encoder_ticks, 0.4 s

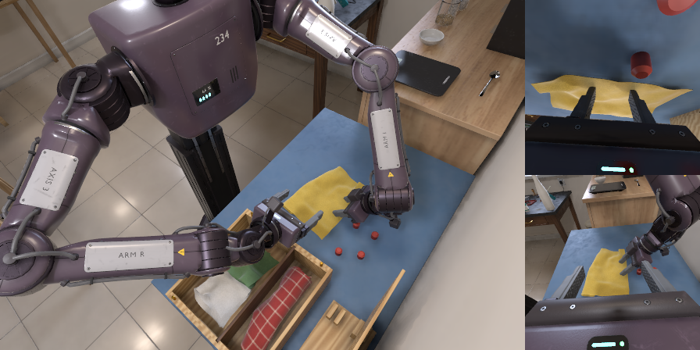R joints 76 56 -110 114 -14 25 51, 380 0 225, -9 90 -42, 100 10 0, 91. L joints 75 10 -134 51 -69 44 -44, 395 172 20, -61 -6 -79, 10 -100 0, 53. Torso joints 821. Base. Camera 651 -292 901, -48 34 -80, 69 72 -10
2910,2686,794,3340,1888,2334,2628,91,2899,2165,528,2633,1260,2547,1542,53,821,0,0,2048

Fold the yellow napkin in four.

2910,2686,793,3340,1888,2334,2628,91,2893,2161,524,2624,1263,2550,1540,53,821,0,0,2048
